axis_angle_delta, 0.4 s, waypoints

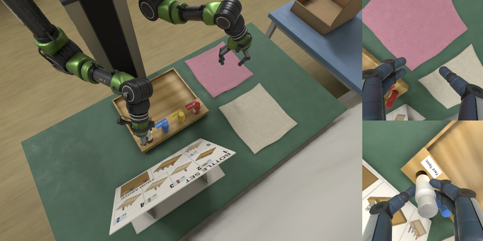R 465 -101 115, -3 1 -100, -82 57 3, 22, tips 0 -18 144, 12 20 146, -12 21 147. L 395 380 167, -1 0 -100, 71 70 0, 60, tips 0 39 145, 12 -38 147, -12 -38 147. Base. Camera 746 -126 844, -32 22 -92, 55 84 1

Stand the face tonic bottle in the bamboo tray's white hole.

right position: 0.2 -0.4 -1.8; rotation: 0.61 0.79 -0.01 1.6; gripper: 0.7; thumb: 0.0 2.1 -0.9; index: 0.0 -1.8 -0.7; middle: 0.0 -1.9 -0.7
left position: 0.0 0.0 0.0; gripper: 6.0; thumb: 0.0 0.0 0.1; index: 0.0 0.0 0.0; middle: 0.0 0.0 0.0
base: 0.0 0.0 0.0
